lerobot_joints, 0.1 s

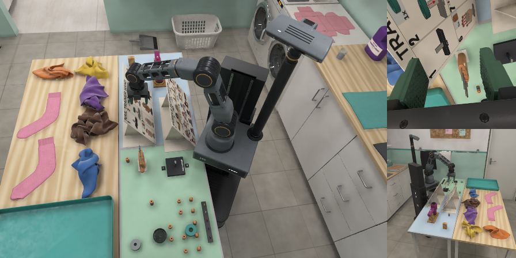R joints 84 17 99 0 64 -109, 107 -444 312, 0 -1 -100, -42 91 -1, 63. Torso joints 558. Base. Camera 834 69 1347, -54 -16 -83, -38 92 7
{"j1.pos": 84.1, "j2.pos": 16.8, "j3.pos": 98.5, "j4.pos": 0.0, "j5.pos": 64.1, "j6.pos": -109.2, "grip.pos": 67, "t1.pos": 557.8, "forward.pos": 0.0, "left.pos": 0.0, "turn_left.pos": 0.0}

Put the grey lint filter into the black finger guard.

{"j1.pos": 84.3, "j2.pos": 16.8, "j3.pos": 98.6, "j4.pos": 0.0, "j5.pos": 64.1, "j6.pos": -109.4, "grip.pos": 67, "t1.pos": 557.8, "forward.pos": 28.7, "left.pos": -0.6, "turn_left.pos": -2.7}
